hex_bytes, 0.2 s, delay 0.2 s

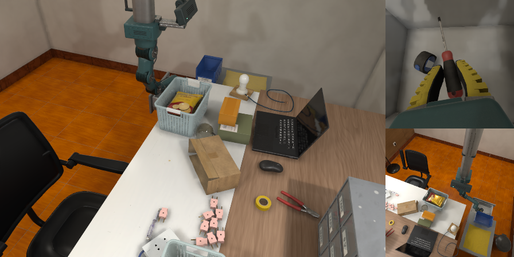R -18 1343 1978, 9 81 58, 100 -7 -7, 28. Base. Camera 1439, 3 66 75, 100 -4 0

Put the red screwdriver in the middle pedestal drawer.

7637EF8D8800800800D03800800800
